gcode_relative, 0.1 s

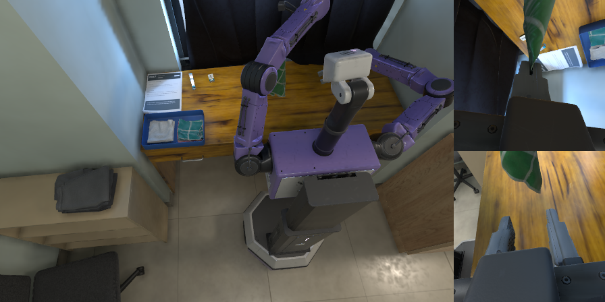R 531 -176 211, 0 90 -43, 100 0 -1, 40. L 532 56 444, 30 37 -88, -77 63 0, 2. Base. Camera -342 318 1179, 47 0 -88, -8 -100 -4

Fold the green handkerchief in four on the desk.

T1 G91 G1 X0.0 Y0.0 Z0.0 A0.2 B-0.1 C0.0 S40.2
T2 G91 G1 X0.0 Y0.0 Z0.0 A0.0 B0.0 C0.0 S0.0
